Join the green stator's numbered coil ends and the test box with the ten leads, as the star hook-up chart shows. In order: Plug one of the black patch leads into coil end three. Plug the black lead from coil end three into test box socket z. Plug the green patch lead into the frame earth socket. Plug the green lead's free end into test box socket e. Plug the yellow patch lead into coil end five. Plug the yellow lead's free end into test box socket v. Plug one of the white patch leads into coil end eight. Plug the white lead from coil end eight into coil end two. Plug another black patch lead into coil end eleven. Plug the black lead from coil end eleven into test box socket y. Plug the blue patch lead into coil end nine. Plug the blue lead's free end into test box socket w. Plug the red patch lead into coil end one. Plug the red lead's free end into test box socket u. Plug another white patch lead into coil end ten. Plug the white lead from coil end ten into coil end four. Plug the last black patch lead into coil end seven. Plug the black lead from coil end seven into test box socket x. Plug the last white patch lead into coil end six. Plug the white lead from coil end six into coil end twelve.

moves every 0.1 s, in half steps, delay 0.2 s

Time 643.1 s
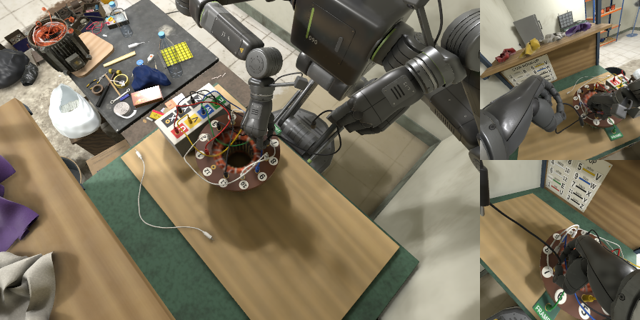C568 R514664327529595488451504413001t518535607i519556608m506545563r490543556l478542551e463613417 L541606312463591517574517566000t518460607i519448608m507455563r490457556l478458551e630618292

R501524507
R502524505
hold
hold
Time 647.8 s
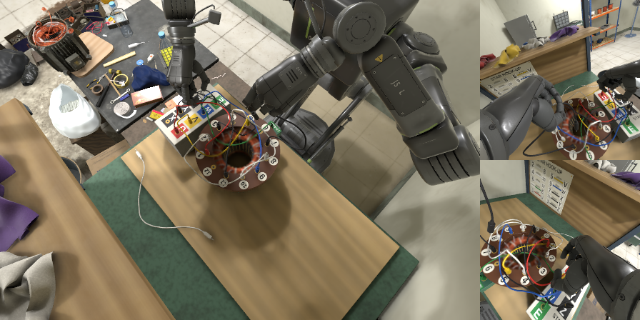C568 R465641352531594486457501410014t517526607i517567608m506544574r490540566l479539559e454616457 L501612327464592517574517566000t518460607i519448608m507455563r490457556l478458551e591611292

R470500523499498502500 L406514537
L409512536
L421510531
R505498498500500500500 L441508523
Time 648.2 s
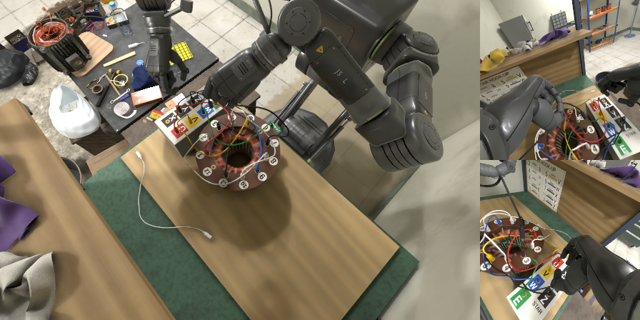C568 R452642361532594486460500408014t517526607i517567608m506544574r490540566l479539559e454618465 L480615334464592517574517565000t518460607i519448608m507455563r490457556l478458551e573610299

L469504511
hold
hold
hold
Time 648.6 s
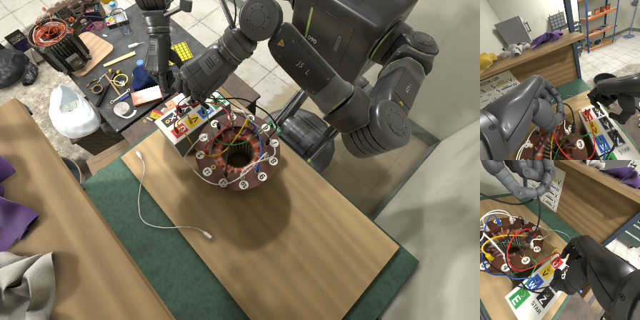C568 R452642361531594486460500408014t517526607i517567608m506544574r490540566l479539559e454618465 L466617339464592517574517565000t518460607i519448608m507455563r490457556l478458551e562610305

hold
hold
R503498499
R504498497 L505496498
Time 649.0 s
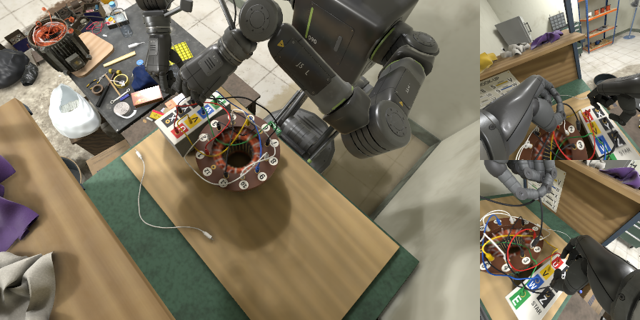C568 R453642361531594486460500408014t517526607i517567608m506544574r490540566l479539559e454618465 L466617339463591517573517566000t518460607i519448608m507455563r490457556l478458551e562610305

hold
hold
L504498500
hold
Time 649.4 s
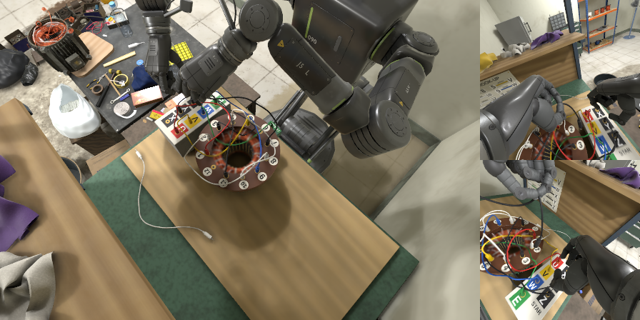C568 R453642360531594486460500408014t517526607i517567608m506544574r490540566l479539559e454618465 L467617339463591517573517566000t518460607i519448608m507455563r490457556l478458551e563610305

R506498489505498494500
R509500471513496484500
R513500453521492477500
R517502446524490472500
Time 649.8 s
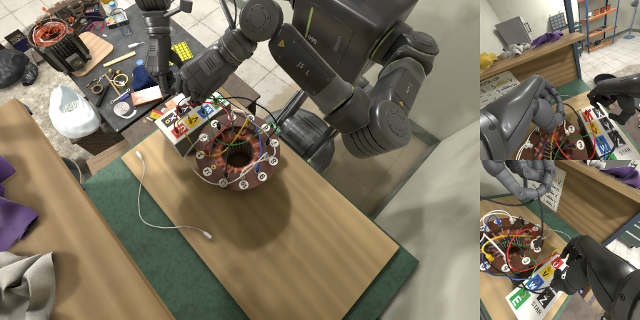C568 R453642359534593489461503408014t517526607i517567608m506544574r490540566l479539559e454618460 L467617339463591517573517566000t518460607i519448608m507455563r490457556l478458551e563610305

R526498450522492475500 L503498499502502501500
R539492460513496484500
R549486471505498494500t500501500
R546486481e505488482 L505496503
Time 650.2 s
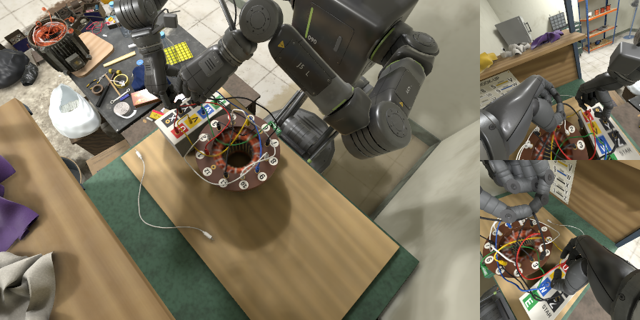C568 R456642351549587503468522408014t517526607i517567608m506544574r490540566l479539559e454617446 L467617339463591517574517565000t518460607i519448608m507455563r490457556l478458551e563610305

R533490488e504486488 Le503494499
R517494493
R505496498500500500500
hold
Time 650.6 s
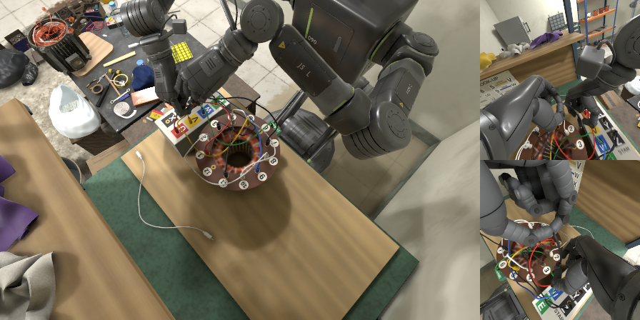C568 R465640346552585506470525408013t517527607i517567608m506544574r490540566l479539559e455614441 L467617339463591518574517565000t518460607i519448608m507455563r490457556l478458551e563610305

hold
R501498503
R501498503
hold
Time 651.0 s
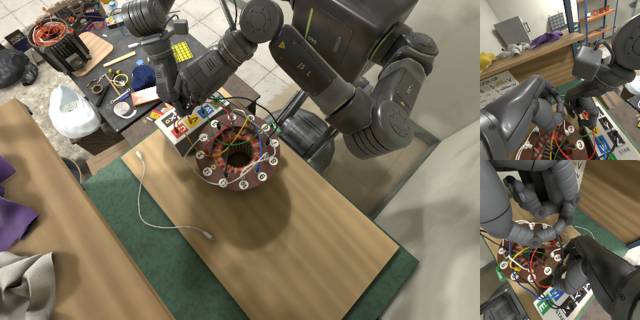C568 R465640346552585506470525408013t517527607i517567608m506544574r490540566l479539559e455614441 L467617339463591518574517565000t518460607i519448608m507455563r490457556l478458551e563609305

R502498501
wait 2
Rt500505500i501494500
hold
Ri501494500
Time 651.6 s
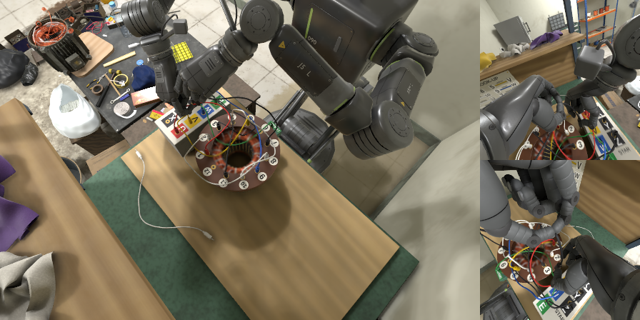C568 R465640346552585506470525408013t517527607i517567608m506544574r490540566l479539559e455614441 L467617339463591518574517565000t518460607i519448608m507455563r490457556l478458551e563609305

Ri500494500
Rt500501500i500494500
Rt500502500i501494500
Rt500503500i501494500
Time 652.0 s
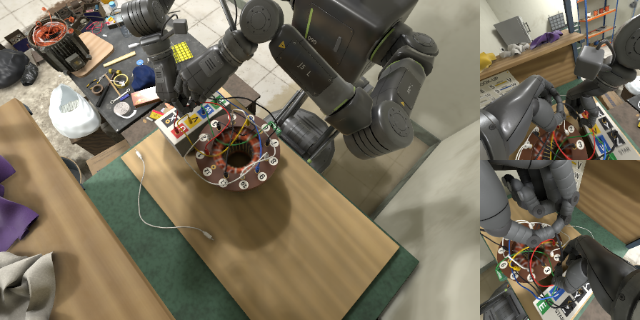C568 R465640346552585506470525408003t517532607i518558609m506544574r490540566l479539559e455614441 L467617339463591518574517565000t518460607i519448608m507455563r490457556l478458551e563609305

Rt500504500i501495499
Rt501503498i501496497
Rt501509494i502491493m500500498r500500497l500501498
Rt502516490i503485489m500500497l500500497
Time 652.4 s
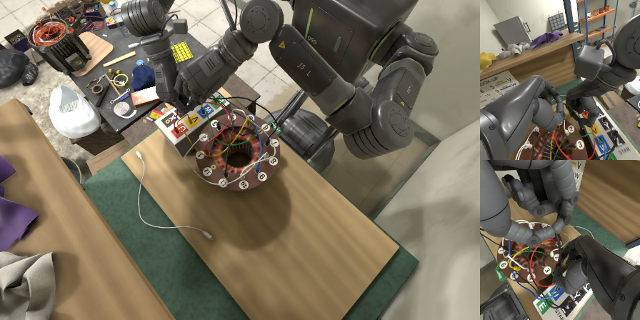C568 R465640346552585506470525408001t517533608i519555610m506544574r490540566l479539559e455614441 L467617339463591518574517565000t518460607i519448608m507455563r490457556l478458551e563609305

Rt502517489i503484488m500500497r500500497
Rt502519489i503482488m500500497r500500497l501500498
Rm500500497r500500497l501501498
Ri504483488m500500497r500500497l501501498
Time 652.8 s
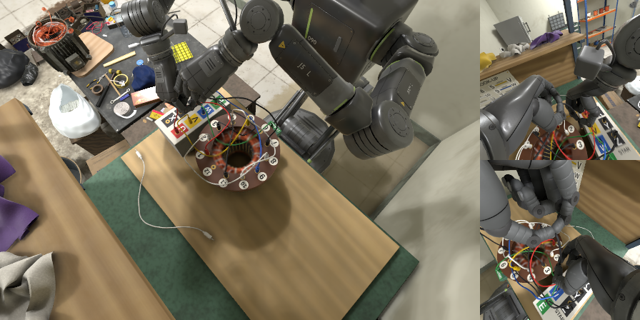C568 R465640346552585506470525408001t518533607i519555609m506544571r490540563l479539557e455614441 L467617339463591518574517565000t518460607i519448608m507455563r490457556l478458551e563609305

Rm500500497r500500497l500500498
hold
Rt501510495i502491495m500500499r500500499l500500499
Rt500499500i500499500m500500502r500500501l500500501
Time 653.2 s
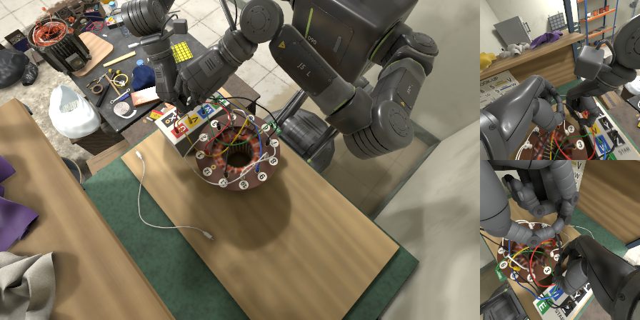C568 R465640346552585506470525408001t518533608i519555609m507544567r491540560l479540554e455614441 L467617339463591518574517565000t518460607i519448608m507455563r490457556l478458551e563609305

Ri500501500m500500502
Rt500498500i499502500
Rt500497500i499503500
Rt500495499i499509499m500500502r500500502l500500502
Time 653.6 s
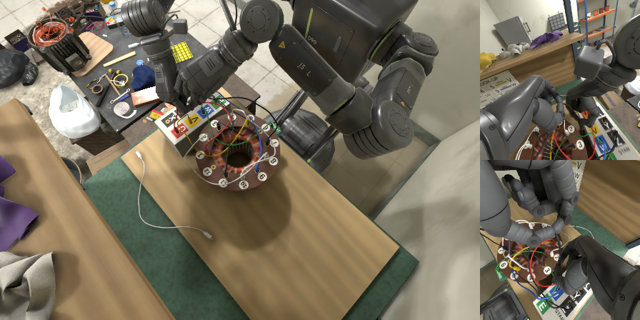C568 R465640346552585506470525408002t518532608i519555609m507544568r491540560l479540555e455614441 L467617339463591518574517565000t518460607i519448608m507455563r490457556l478458551e563609305

Rt499491500i499512499r500501503l500500503
Rt499495500m500500502r500501503
Rt499499499m500500504r499501503
Rr499500502l500500502
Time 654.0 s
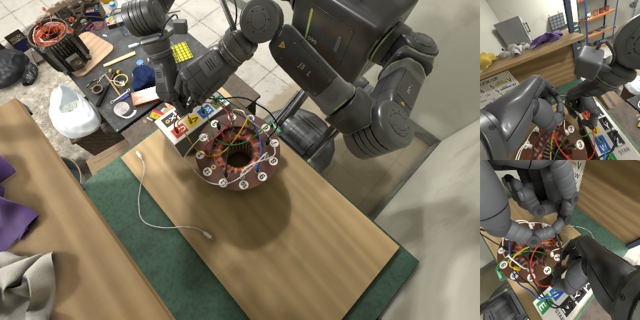C568 R465640346552585506470525408015t518525607i518565608m507544570r491540563l479540557e455614441 L467617339463591518574517565000t518460607i519448608m507455563r490457556l478458551e563609305

Rr500500502
Rt500501500
hold
Ri500499499l501499501
hold
R495500504
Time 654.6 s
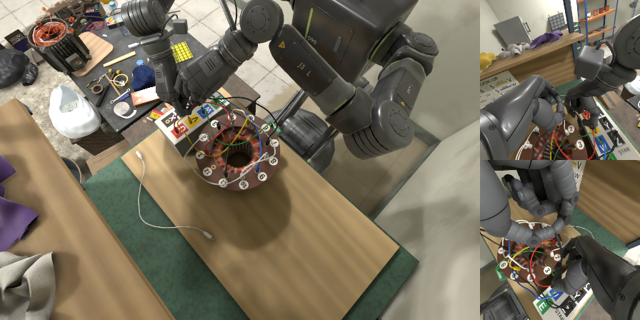C568 R465640346552585506470525408015t517526606i517568608m507544574r490541566l479539559e455614441 L467617339463591518574517565000t518460607i519448608m507455563r490457556l478458551e563609305

R481502510499500502500
R468502517500500504500
R465502524499498511500
R473502522497498510500
hold
